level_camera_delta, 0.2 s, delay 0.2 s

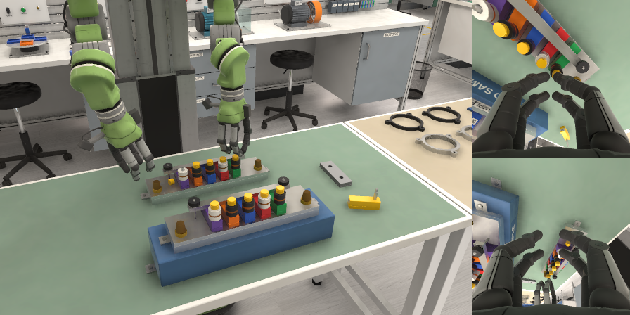R -231 511 795, 18 97 17, -67 0 74, 26, tips 18 -21 147, 18 21 146, -18 21 147, -18 -21 147. L 0 558 963, 6 100 -4, 48 0 88, 4, tips 18 10 146, 18 -10 146, -18 -10 146, -18 9 146. Base. Camera 680, 0 52 85, 100 0 0

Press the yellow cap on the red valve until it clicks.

R500501499t500501500i500500500m500500500r500501500 L479507490500500500499t500500500i500500501m500500500r500500500 B500500500
